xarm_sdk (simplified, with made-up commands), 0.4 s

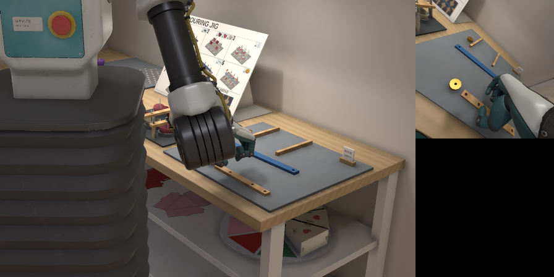R 219 -359 836, 0 0 -100, 67 -74 0, 17, tips 17 24 107, 17 69 108, 7 44 74, -10 41 66, -21 39 60. Base. Camera -1097 -270 1447, 92 -2 -38, -1 -100 1
arm.set_servo_cartesian([218.6, -358.6, 835.7, -179.9, 0.1, 42.0])
arm.set_gripper_position(152)
arm.move_thumb(16.8, 24.2, 106.8)
arm.move_index(17.1, 69.0, 108.0)
arm.move_middle(6.6, 43.7, 74.0)
arm.move_ring(-9.9, 40.8, 65.7)
arm.move_little(-21.4, 38.8, 59.7)
base.move(0.0, 0.0, 0.0)

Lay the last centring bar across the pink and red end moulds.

arm.set_servo_cartesian([197.4, -370.4, 819.6, -180.2, 0.4, 36.6])
arm.move_thumb(16.8, 24.3, 106.8)
arm.move_middle(6.6, 43.8, 73.8)
arm.move_ring(-10.0, 40.8, 65.5)
arm.move_little(-21.1, 38.9, 59.8)
base.move(0.0, -0.1, 0.0)
